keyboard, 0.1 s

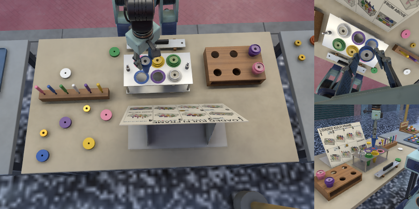R -40 797 444, 0 100 1, -70 1 -71, 51. Base. Camera 1022, 1 95 32, 100 -1 0

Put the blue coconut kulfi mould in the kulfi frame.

> a6 s3 x7
